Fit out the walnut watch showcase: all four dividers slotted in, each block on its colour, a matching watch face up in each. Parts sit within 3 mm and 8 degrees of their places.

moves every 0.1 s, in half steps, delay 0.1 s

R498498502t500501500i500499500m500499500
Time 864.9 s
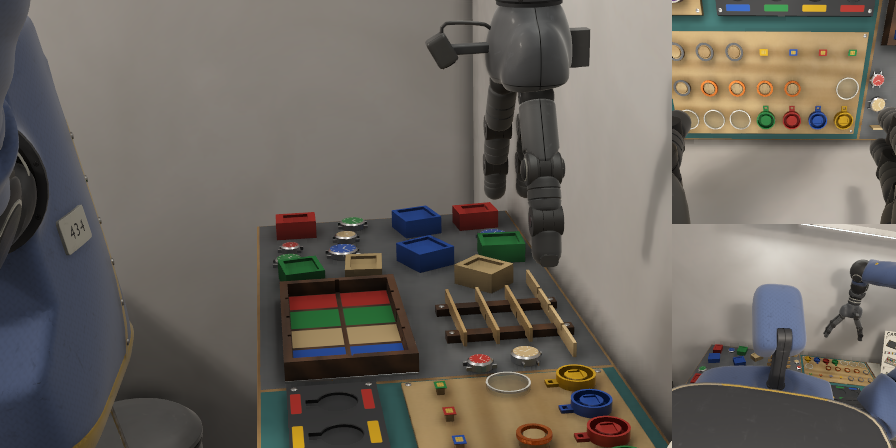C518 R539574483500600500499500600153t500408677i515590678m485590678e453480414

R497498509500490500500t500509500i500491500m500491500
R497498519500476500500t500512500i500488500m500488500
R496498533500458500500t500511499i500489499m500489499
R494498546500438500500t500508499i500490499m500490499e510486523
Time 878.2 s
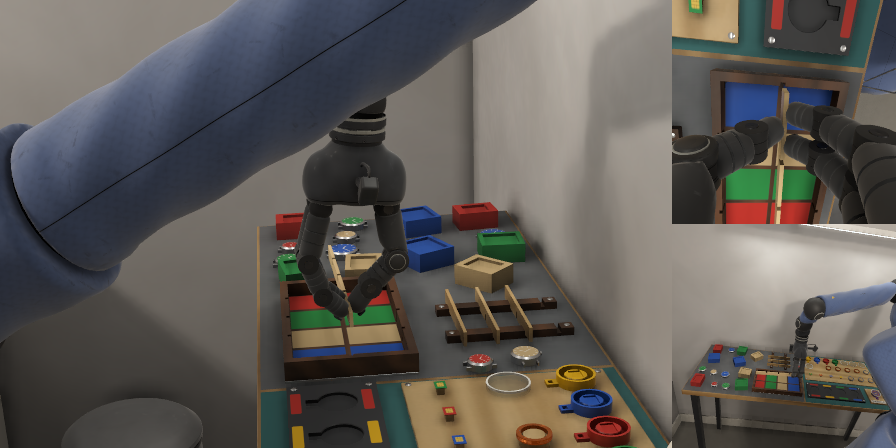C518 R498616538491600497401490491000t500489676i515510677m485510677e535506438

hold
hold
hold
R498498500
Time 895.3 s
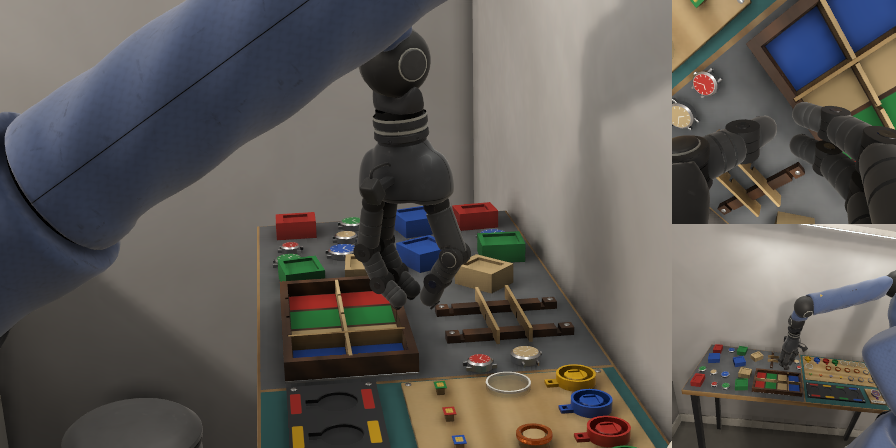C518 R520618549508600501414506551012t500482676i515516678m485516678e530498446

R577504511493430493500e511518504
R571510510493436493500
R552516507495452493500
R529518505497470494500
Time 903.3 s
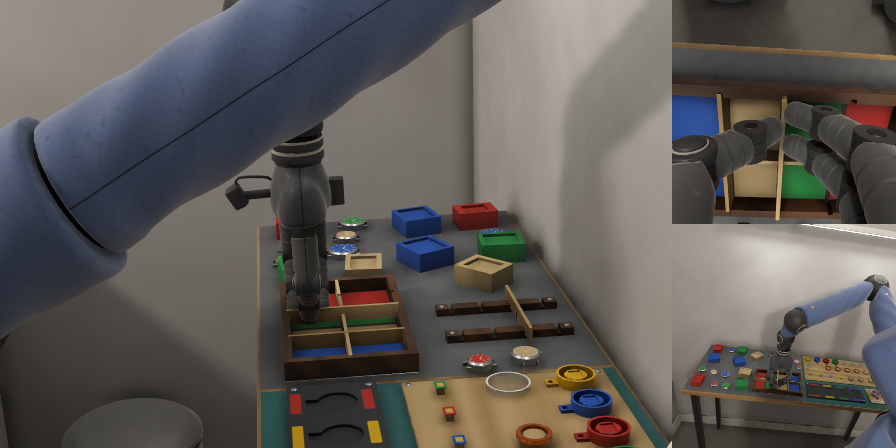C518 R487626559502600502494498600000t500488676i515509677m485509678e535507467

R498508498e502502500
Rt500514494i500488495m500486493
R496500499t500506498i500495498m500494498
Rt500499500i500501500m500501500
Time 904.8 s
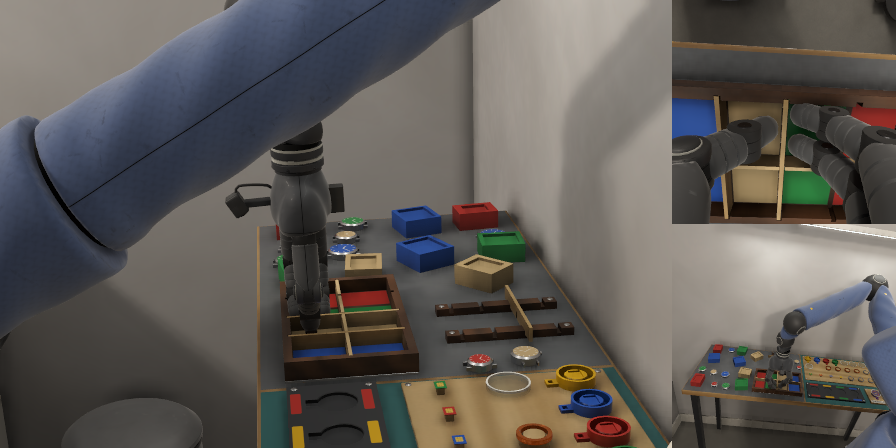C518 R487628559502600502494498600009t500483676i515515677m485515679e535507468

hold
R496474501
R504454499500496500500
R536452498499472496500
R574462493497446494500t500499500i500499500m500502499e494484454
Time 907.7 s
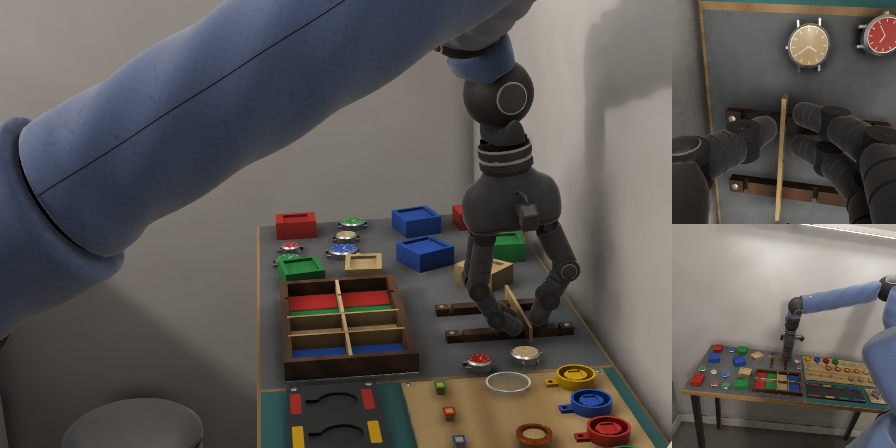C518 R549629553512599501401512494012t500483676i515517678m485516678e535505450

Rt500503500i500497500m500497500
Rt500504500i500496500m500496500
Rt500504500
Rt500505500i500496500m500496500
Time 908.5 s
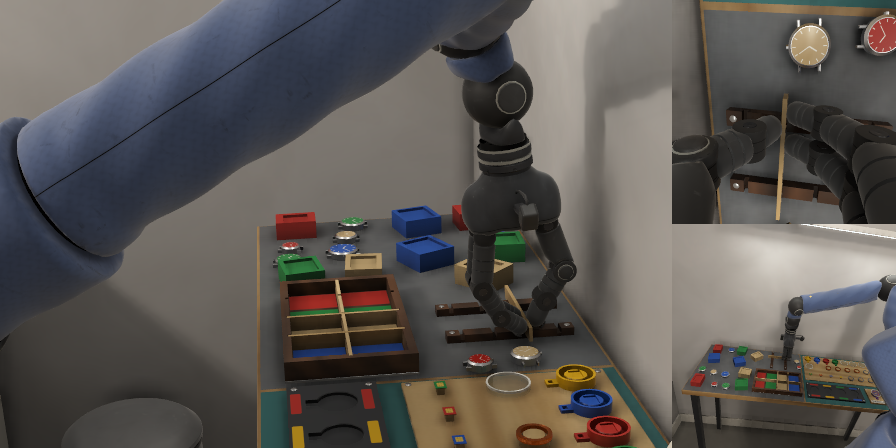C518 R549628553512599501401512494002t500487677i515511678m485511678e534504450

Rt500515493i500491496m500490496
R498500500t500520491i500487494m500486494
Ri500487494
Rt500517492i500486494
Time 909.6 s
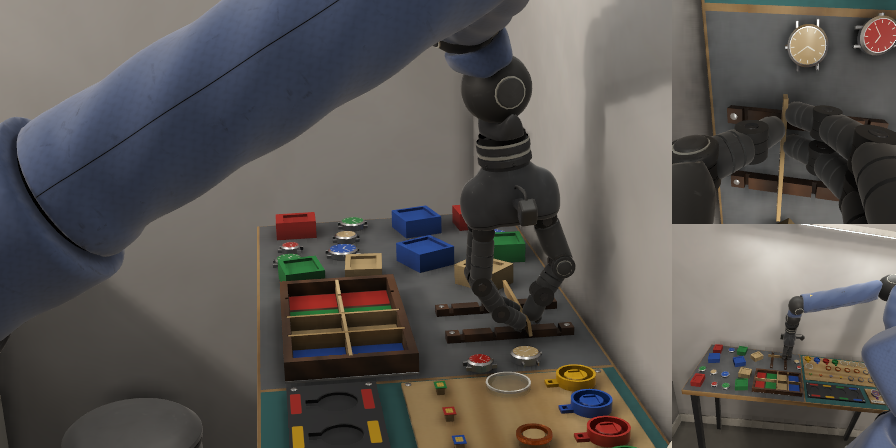C518 R549624552512599501401512494000t500489676i515510677m485510677e533502449

R439442521505540505500
R413470527505560507500
R400488534506568509500
R398494534506572509500
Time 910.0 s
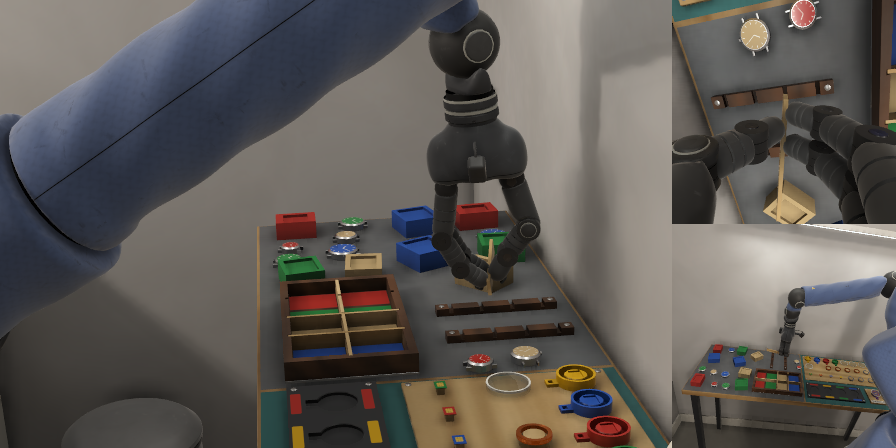C518 R537615556510600501403509522000t500489676i515510677m485510677e531500451

R396498534506572509500
R396500534504572511500e507512539
R396500534504572511500e505510542
R396500534502572512500e504514546
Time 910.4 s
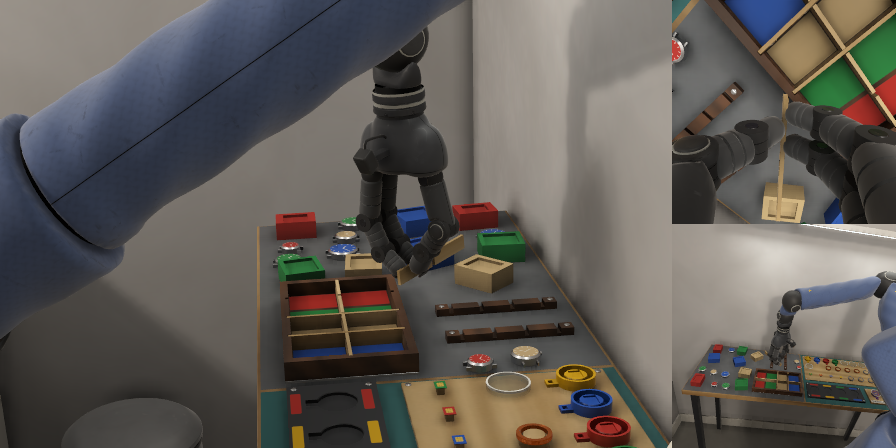C518 R515614564504600502428502570000t500489676i515510677m485510677e532501459

R398500534502572512500e504518546
R402506531502568510500e504520548
R411512528500562510500e506522546
R440524519499542508500
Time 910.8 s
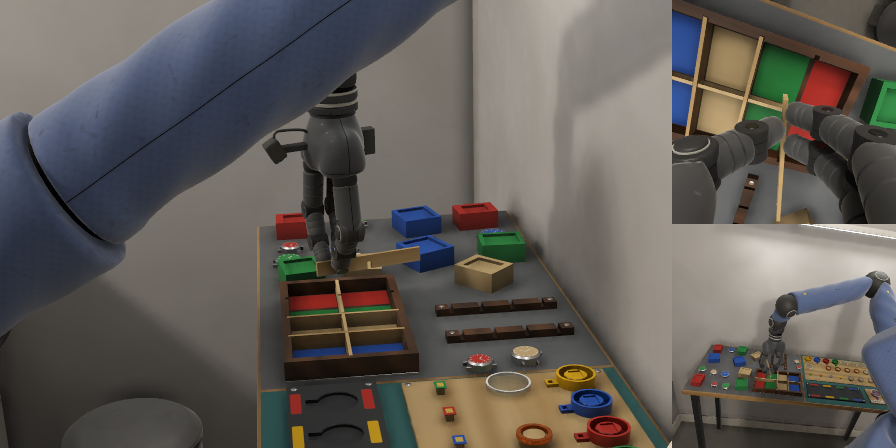C518 R493615571499600503474497597000t500489676i515510677m485510677e532503470

R475532508501518504500
R494522501
hold
R496498501
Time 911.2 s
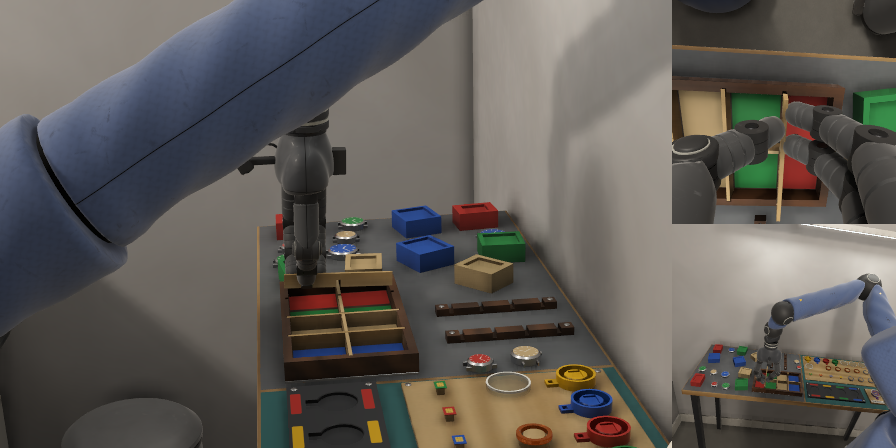C518 R486620574496600503494497600000t500489676i515510677m485510677e533507475

hold
hold
hold
R500500500
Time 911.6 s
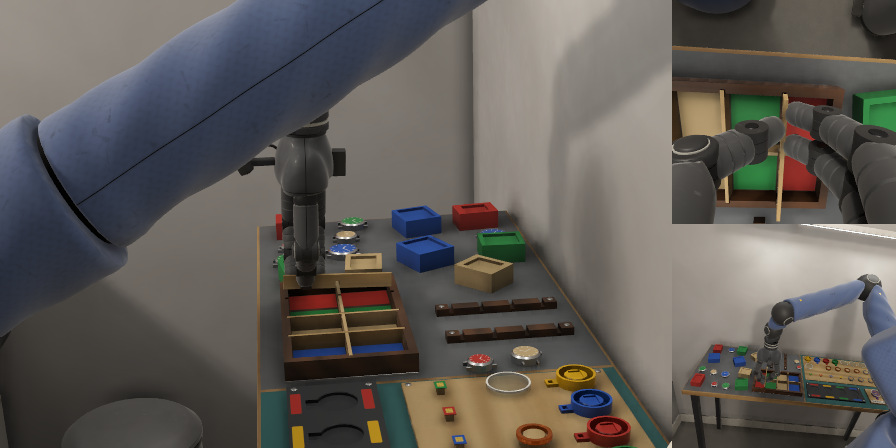C518 R486621574496600503494496600000t500489676i515510677m485510677e534507475

R498502502500498500500
R498504502500496502500
R500504502499498504500
R500502500499502506500
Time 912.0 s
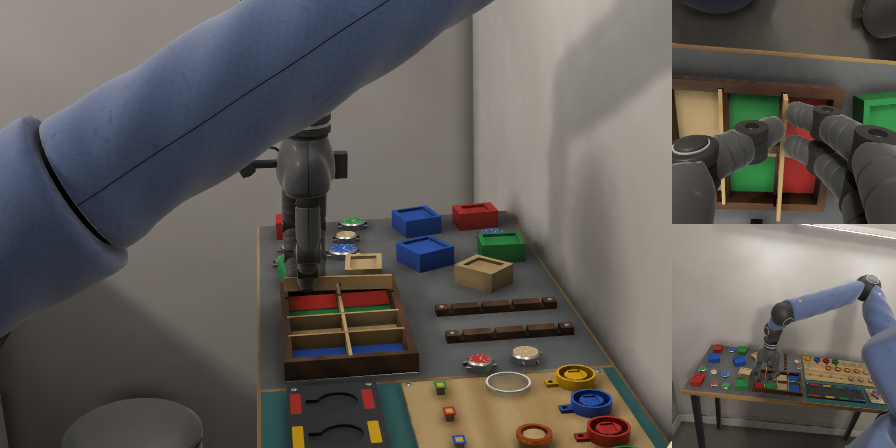C518 R486622574495600503492496600000t500489676i515510677m485510677e534508476

R498500498501508504500
R497502496500510500500
R500504498499504496500
R500504502499498496500
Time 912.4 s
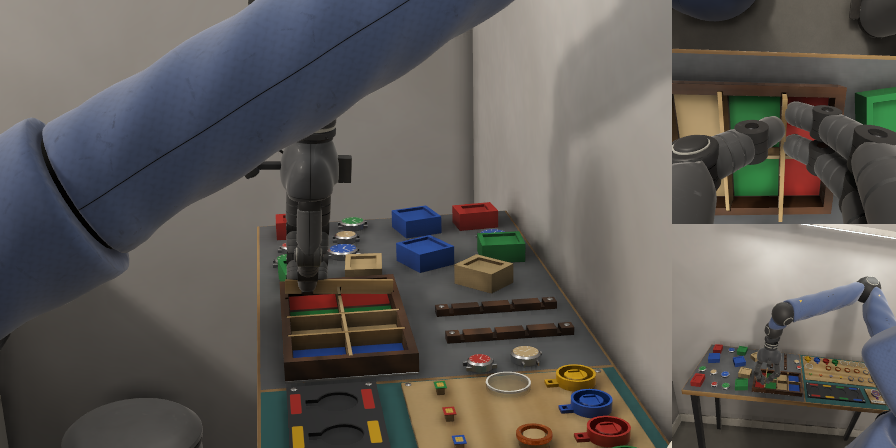C518 R486622574493600503497496600000t500489676i515510677m485510678e535510474

hold
hold
R498498500502500498500
hold
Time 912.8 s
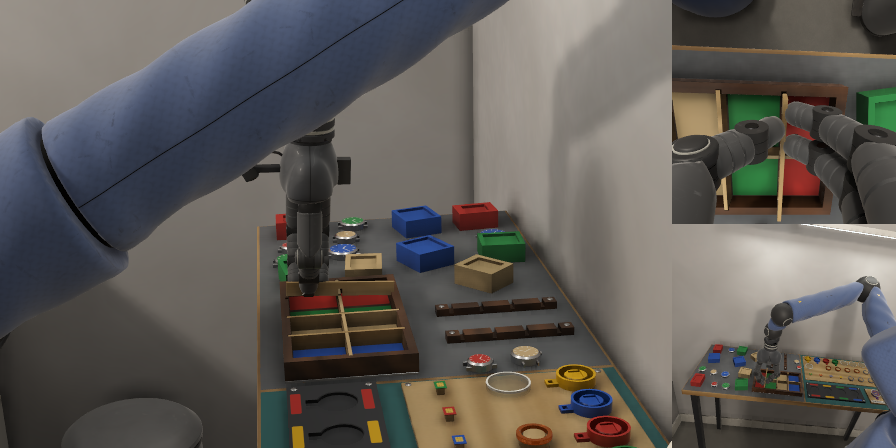C518 R486623574495600503496497600000t500489676i515510677m485510677e535510475

R498500498
R496502499501500496500
R496506499501500492500
R496506501501500492500
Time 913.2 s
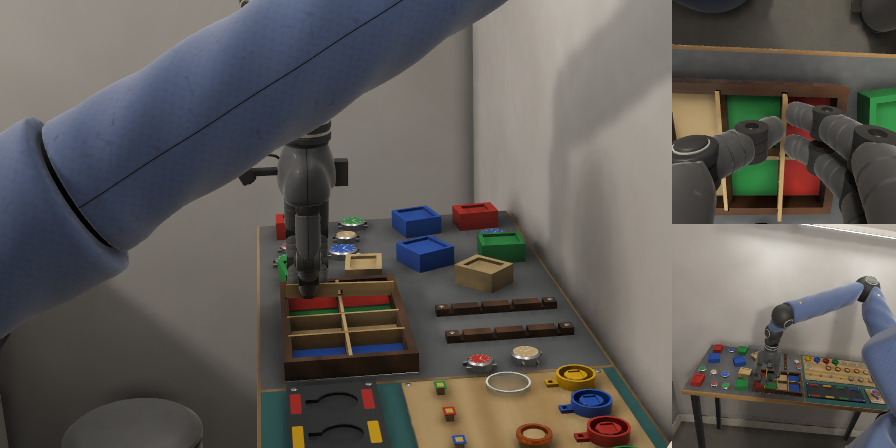C518 R486624574497600504495496600000t500489676i515510677m485510677e535510476

R496502501
hold
Rt500516493i500486493m500485493
hold
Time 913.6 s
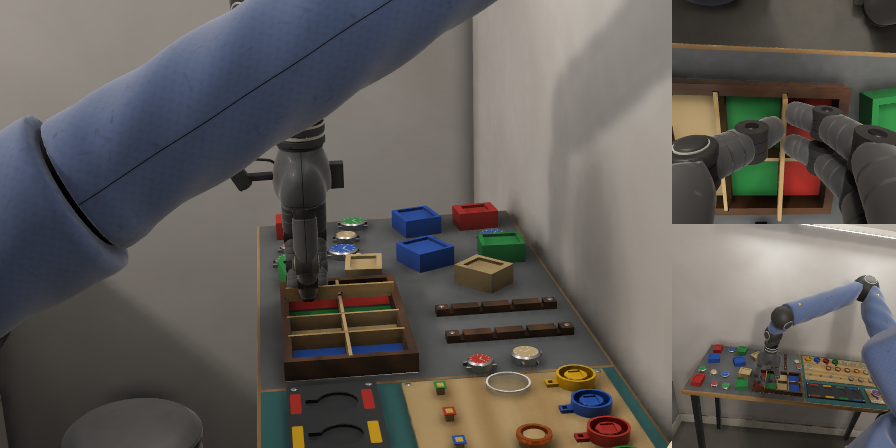C518 R486624574500600504495496600000t500489676i515510677m485510677e534509477

hold
R496500499
R495504497
R496506499500500498500
R498508500
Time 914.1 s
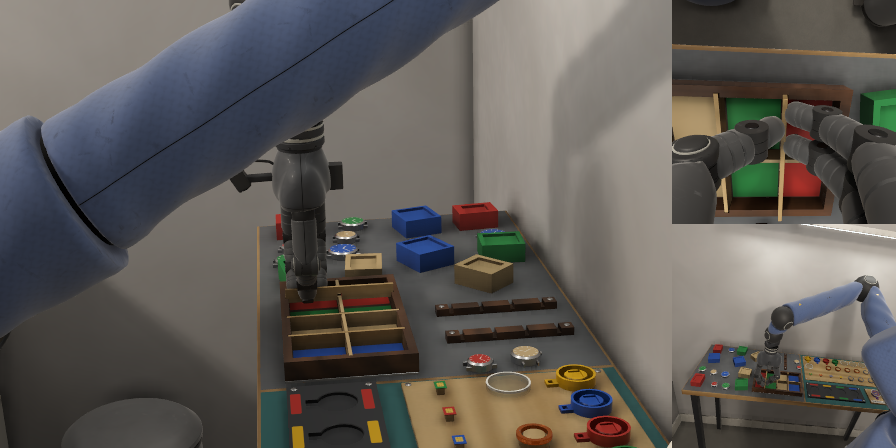C518 R486625574500600505495495600000t500489676i515510677m485510677e534509477

R498510500e502504502
R498510498
hold
R496502499t500512495i500489495m500489495
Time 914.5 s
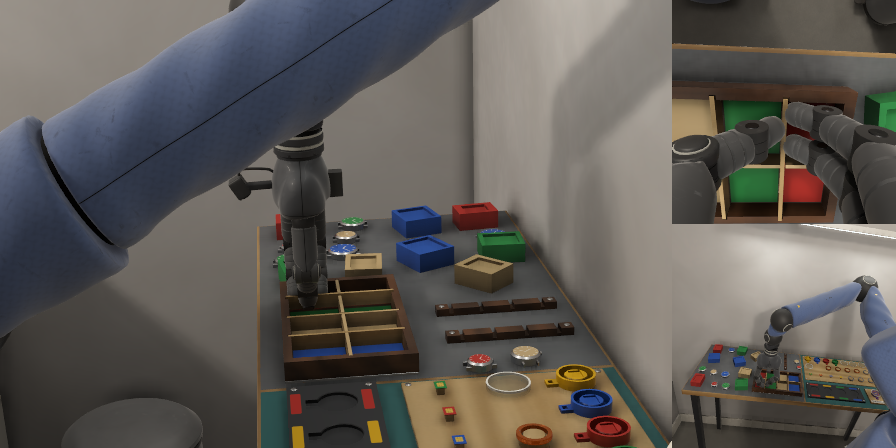C518 R486627574501600504495496600000t500489676i515510677m485510677e534510478

Rt500504498i500496498m500496498
Rt500499500i500501500m500501500
Rt500498500i500502500m500502500
Rt500497500i500503500m500502500
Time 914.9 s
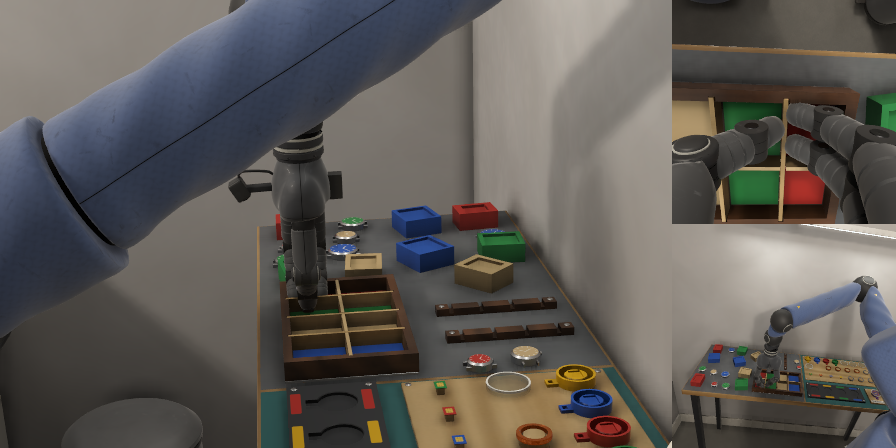C518 R486628573501600504495496600000t500489676i515511678m485512678e534510479

Rt500496500i500503500m500503500
Ri500503500
Ri500503500
Ri500503500
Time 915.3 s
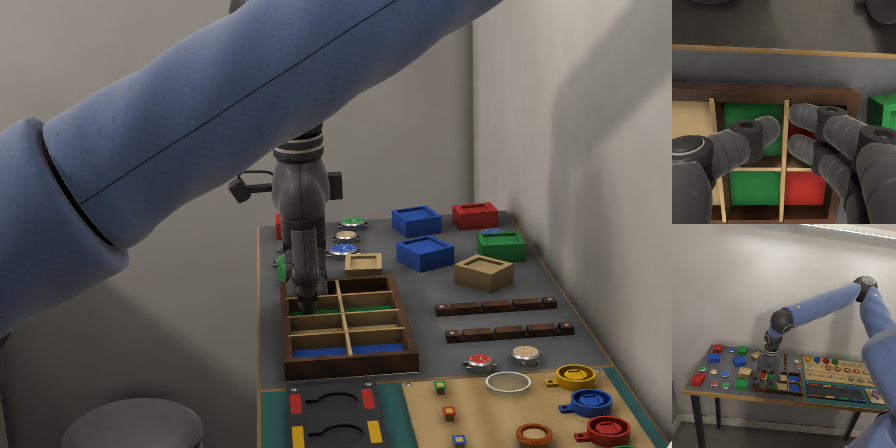C518 R486628573501600504495496600007t500484676i515513677m485515678e534510479

hold
hold
R498476500i500502501
R501454504t500496500i500507501m500504500
R519444517t500487500i500515501m500513500
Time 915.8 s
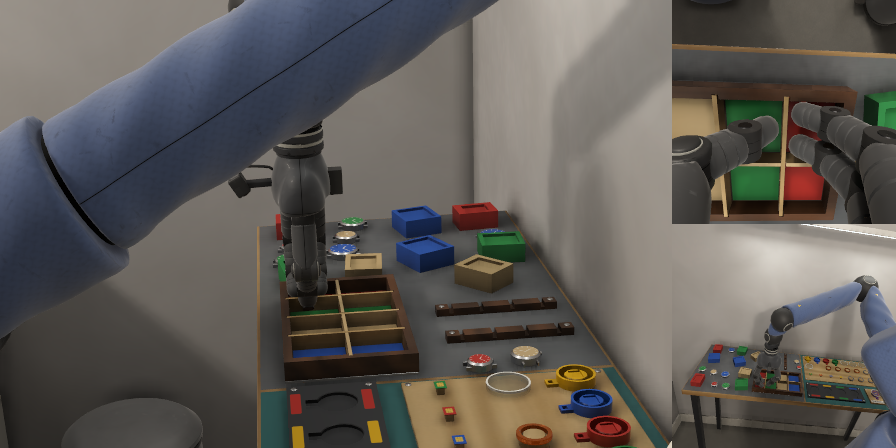C518 R486625573501600504495496600010t500484676i515516677m485516678e534509478

R542448531t500479500i500521500m500521500e487478496
R560464544t500474500i500524500m500525500e485478507
R570482553498502498500m500519500e475468521
R575492556e477476528
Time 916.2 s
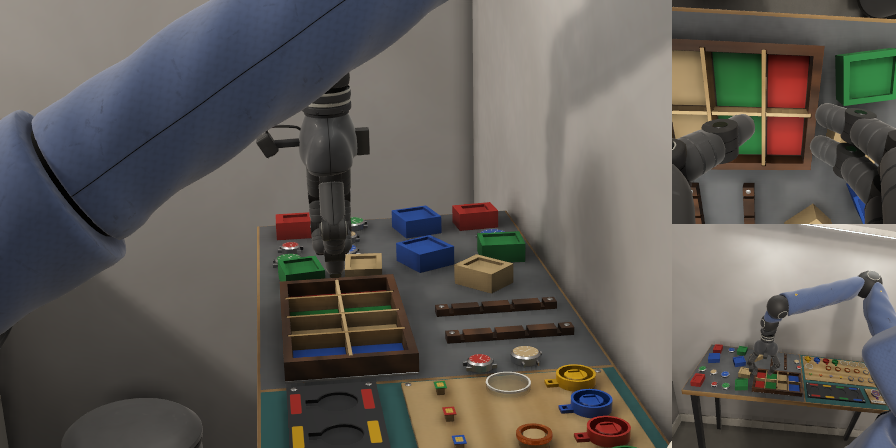C518 R496616581500600504495496600057t500459676i515539678m485539678e531504477

R575494556e489496532
R576496554500502500500e496508535
R574498554
R574500554500502498500
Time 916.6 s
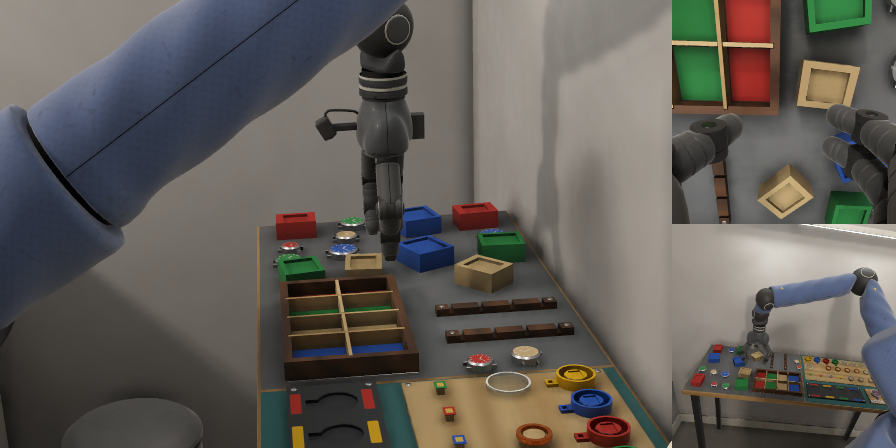C518 R514615593500600502497498600069t500453676i515545678m485545678e527501484

R575498556e491514552
R575496556e487512555
R572498554500502498500e486514557
R574502554
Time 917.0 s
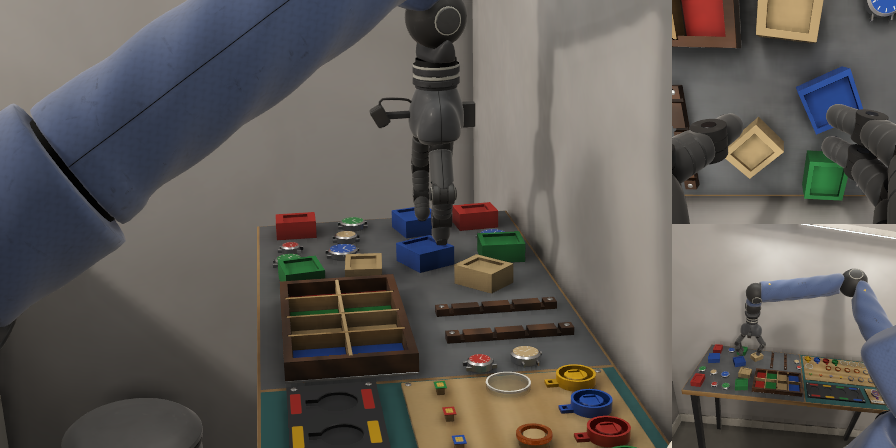C518 R531615605499600501498499600070t500453676i515545678m485545678e525503495

R574504554500502498500
R570508553
R563516546499500496500
R542520531e489528553
